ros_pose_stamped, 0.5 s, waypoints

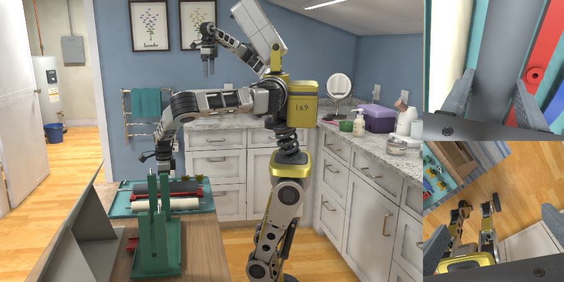R 381 -238 482, 0 0 -100, 0 -100 0, 110. L 447 223 75, 0 0 -100, 34 -94 0, 44. Base. Camera -62 1388 635, 25 -93 -28, -97 -25 -2
right_pose: {position: {x: 0.3807, y: -0.2377, z: 0.4817}, orientation: {x: 1.000, y: 0.000, z: 0.000, w: 0.000}}
right_gripper: {position: 0.1100}
left_pose: {position: {x: 0.4468, y: 0.2226, z: 0.0750}, orientation: {x: 0.985, y: 0.172, z: 0.000, w: 0.001}}
left_gripper: {position: 0.0444}
base: {forward: 0.0000, left: 0.0000, turn_left: 0.000}

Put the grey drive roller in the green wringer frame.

right_pose: {position: {x: 0.3804, y: -0.2378, z: 0.4815}, orientation: {x: 1.000, y: 0.000, z: 0.000, w: 0.000}}
left_pose: {position: {x: 0.3917, y: 0.2753, z: 0.2464}, orientation: {x: 0.938, y: 0.345, z: 0.001, w: 0.002}}
left_gripper: {position: 0.0343}
base: {forward: -0.0001, left: 0.0000, turn_left: 0.000}
